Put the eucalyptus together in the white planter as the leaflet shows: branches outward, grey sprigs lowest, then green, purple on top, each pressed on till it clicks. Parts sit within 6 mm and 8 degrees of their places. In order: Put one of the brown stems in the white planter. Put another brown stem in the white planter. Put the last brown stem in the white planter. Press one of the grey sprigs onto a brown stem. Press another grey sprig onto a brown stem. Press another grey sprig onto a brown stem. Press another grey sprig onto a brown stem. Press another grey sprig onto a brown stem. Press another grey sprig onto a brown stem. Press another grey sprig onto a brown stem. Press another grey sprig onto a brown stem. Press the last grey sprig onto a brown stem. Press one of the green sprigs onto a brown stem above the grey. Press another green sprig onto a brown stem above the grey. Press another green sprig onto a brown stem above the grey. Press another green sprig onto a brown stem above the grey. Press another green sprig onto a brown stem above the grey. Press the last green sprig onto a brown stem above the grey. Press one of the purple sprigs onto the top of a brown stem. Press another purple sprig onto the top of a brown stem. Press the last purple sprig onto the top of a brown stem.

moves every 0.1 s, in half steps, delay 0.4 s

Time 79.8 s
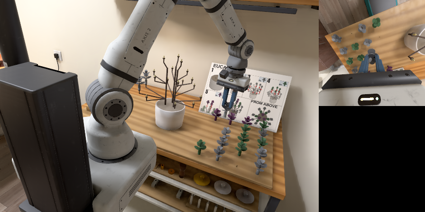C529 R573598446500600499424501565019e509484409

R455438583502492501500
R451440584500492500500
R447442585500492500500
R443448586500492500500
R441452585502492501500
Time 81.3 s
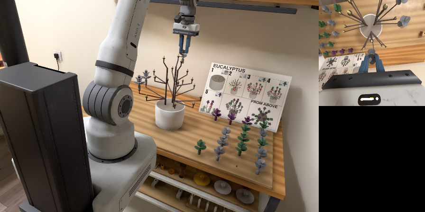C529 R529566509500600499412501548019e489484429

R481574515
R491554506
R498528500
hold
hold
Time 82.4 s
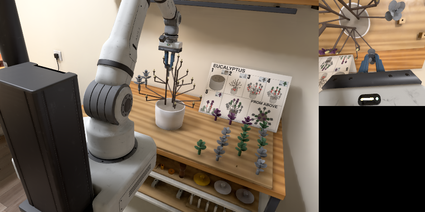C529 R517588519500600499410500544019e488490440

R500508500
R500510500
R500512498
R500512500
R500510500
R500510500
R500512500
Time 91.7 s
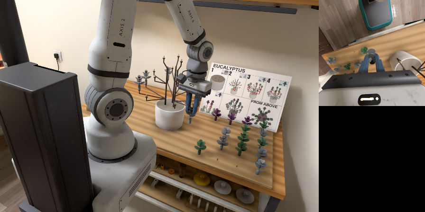C529 R532599430500600499427501568019e480473394

R426470558500538502500
R429474561500538502500
R430476565500540502500
R432478566502540501500
R435480570502538501500
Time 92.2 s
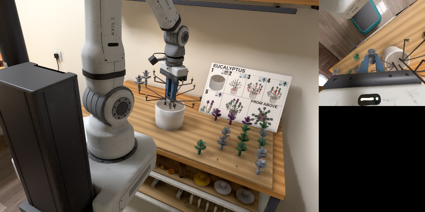C529 R513591442500600499453501588019e469472387

R442484564500534502500
R450490558500530502500
R467504541500520502500
R481514523502512501500
R492514510
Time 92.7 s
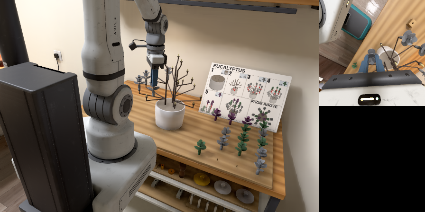C529 R496586457500600500484500599019e468472388

hold
R500500500500500500500
hold
hold
hold
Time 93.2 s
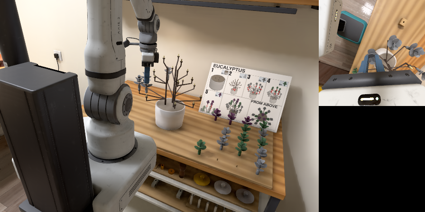C529 R491587463499600501494499600019e469472392

hold
R500502500
R502504500
R502508500
R502510500
R500512500
R500512500
R500512500
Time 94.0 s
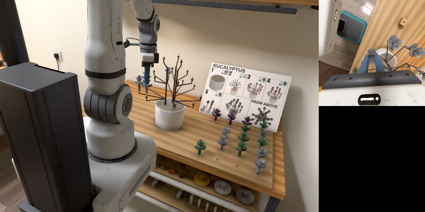C529 R491588463499600501494499600019e470472393

R500512500
R500512500
R500512500
R500512500
R500514502
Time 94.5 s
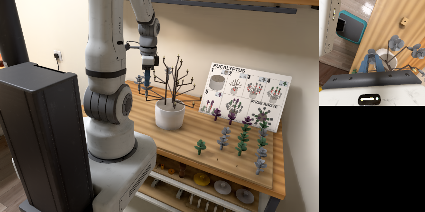C529 R491591463499600500494500600019e470472395

R503518503
R500500502
R503498503
hold
hold
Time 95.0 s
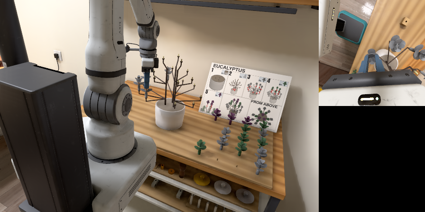C529 R491593463499600500494499600019e471472396

hold
hold
R500500500
hold
hold
hold
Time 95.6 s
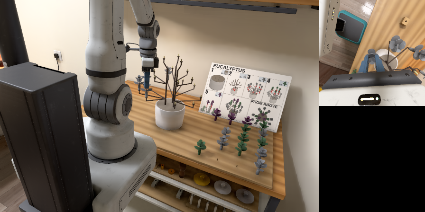C529 R491592463499600501494499600019e471472396

R500500502500500500510
hold
hold
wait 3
R500476500
R502454500
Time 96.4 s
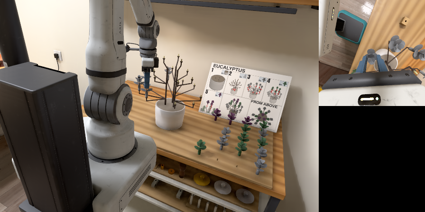C529 R491592463499600501494499600029e471472396

R505448497
R510460489
R529478476
R552494458
R574506442500498500500
R587512435
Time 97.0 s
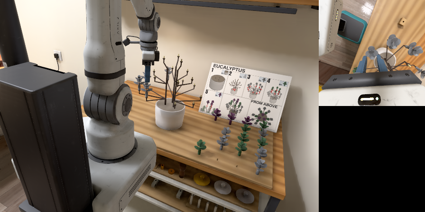C529 R492584462499600501494499600029e469472389

R593520434500496500500
R593526436
R594534440498498499500
R593542444498498499500
R595550450
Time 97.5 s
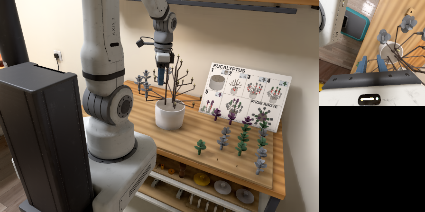C529 R512585448498600501492498600029e468472386

R595554452500498498500
R596556454
R594554456500498498500
R595554460498496499500
R598554463
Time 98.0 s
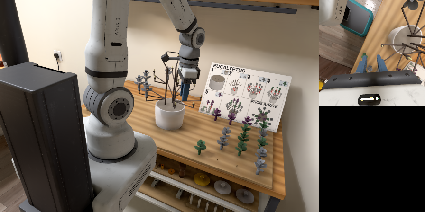C529 R534595436498600501491499600029e480473395

R601552467
R603550468500498498500
R604548470
R607548474500496498500
R608546477
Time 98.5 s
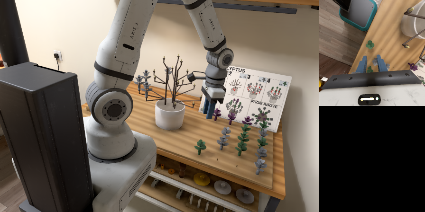C529 R558609426498600500489500599029e503479401

R608546479
R609544481500498498500
R608542486
R604540489500498498500
R597536492500498498500
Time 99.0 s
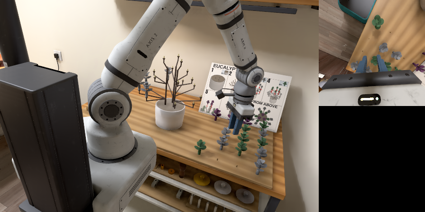C529 R584620420498600500487500599029e525492402

R575530494500498498500
R551524498
R525514500
hold
hold
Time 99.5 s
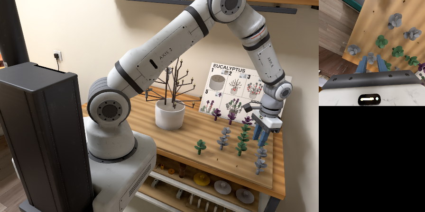C529 R608629417499600500485500599029e542507402

R500498500
hold
R502504500
R502514500
R502524500
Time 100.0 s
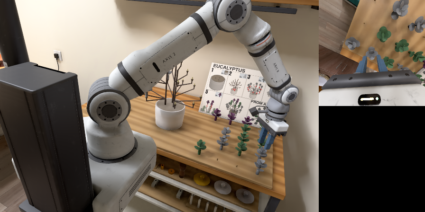C529 R611631417499600500485500599029e544510402

R502532500
R502530500
R500526500
R500516500
hold
R500502500
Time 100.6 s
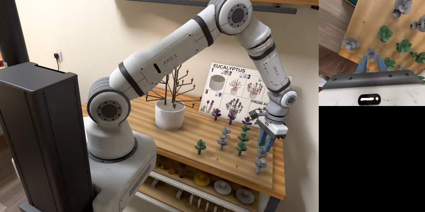C529 R612636417499600500485500599029e547513402

hold
R500500500500500500471
hold
hold
hold
hold
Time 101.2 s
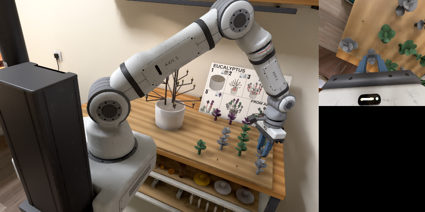C529 R612639417499600500485500599029e548515403

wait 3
R500488500
R500470500
R497444505500498500500
R491422513500496500500
R477410531500492500500
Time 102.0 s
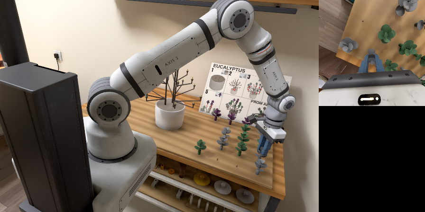C529 R612639417499600500485500599019e548514403

R464408548500488500500
R453418567500482500500
R445428577500480502500
R439440585500478502500
R437446588500476502500
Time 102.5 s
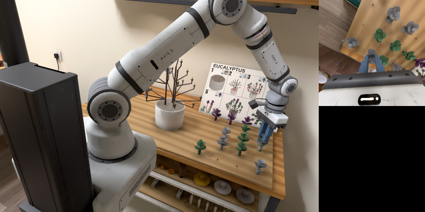C529 R608620423500600500480500598019e538503404

R438452590500476500500
R436454590500476500500
R436456590500476500500
R436456590500474502500
R436458592500474502500
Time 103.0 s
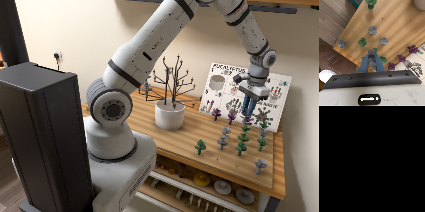C529 R591604446500600499460501591019e524493411

R434462593500474502500
R434464593502476500500
R432466593502476500500
R433470595500474502500
R433474595500474502500
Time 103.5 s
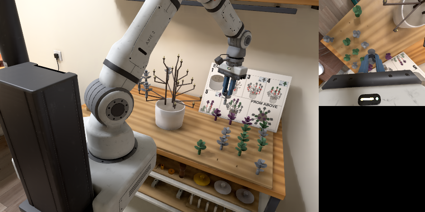C529 R576594466500600499442501582019e512488418

R433480597500474502500
R431484595500474500500
R429490598500474500500
R431492597502474500500
R434496593502474501500
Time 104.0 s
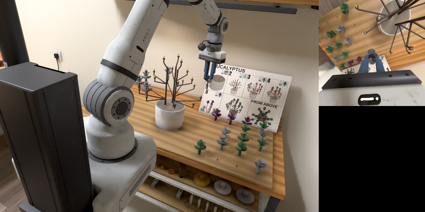C529 R557587492500600499424500565019e504488427

R441502585502476501500
R454510565500484500500
R471514542500490500500
R486510518
R495504505
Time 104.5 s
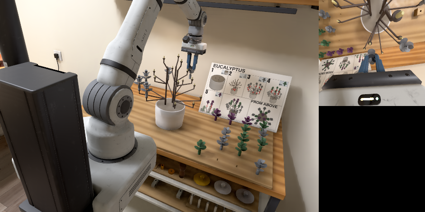C529 R542586513500600499413500549019e499493438

hold
hold
hold
R500502500
R500506500
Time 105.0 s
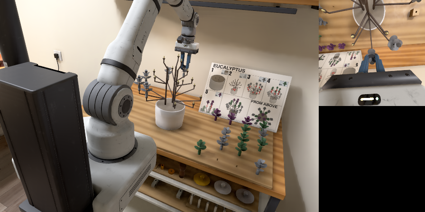C529 R538588519500600499411500545019e498495442

R500510500
R500512500
R500512498
R500512498
R500512500
R500512500
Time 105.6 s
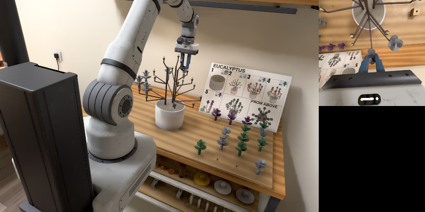C529 R538590519500600499411500545019e498495443

R500512500
R500512500
R500514498
R500518498
R498522499
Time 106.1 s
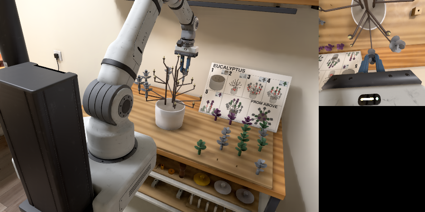C529 R538592519500600500411500545019e498496443

R500500500
R500498498
R500498500500500500500
R500502500
hold
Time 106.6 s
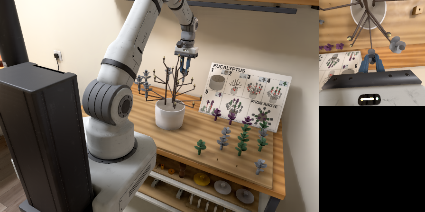C529 R538593519500600500411500545019e499496444

hold
R500500500500500500500
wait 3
R500500500
hold
hold
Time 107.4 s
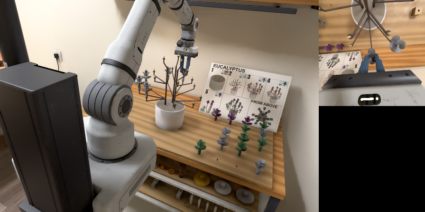C529 R538592519500600499411500545019e499496444

hold
R500500500500500500510
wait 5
R500476498
R499454496
R504448493502498500500
R510462483500494500500
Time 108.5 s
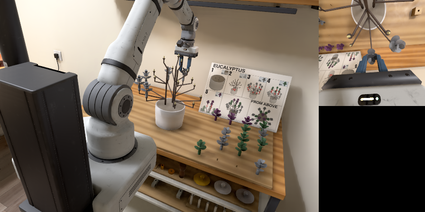C529 R538592519500600499411500545029e499496444

R528480462500486500500
R542496438500476500500
R554514419500470500500
R558530411500468500500
R557550416498468500500
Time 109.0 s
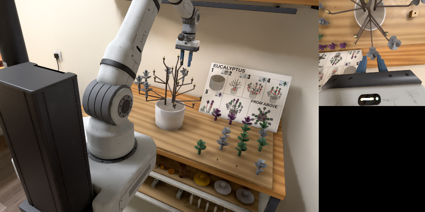C529 R539583517500600499409500542029e498493439

R554564421500470500500
R552576425500472498500
R550578426500474498500
R550578426498474499500
R552574425500472500500
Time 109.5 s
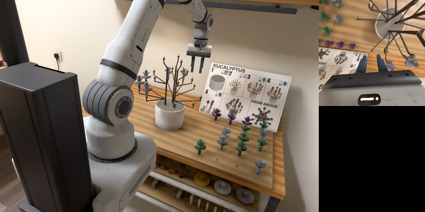C529 R553590497500600499402500517029e504490431

R553572423500472500500
R554568421500470500500
R554566419500470498500
R556562420500470498500
R554558421500472500500
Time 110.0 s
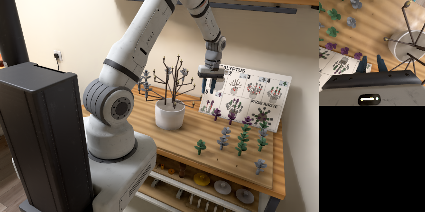C529 R568611477500600500400500491029e514494428

R552552427500472500500
R539542443500478498500
R525532461500486498500
R512516481
R506506492500498500500
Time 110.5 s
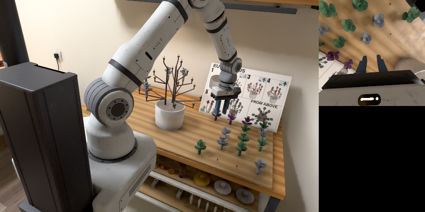C529 R581627457500600500406500466029e527501423

hold
hold
hold
hold
R500508500
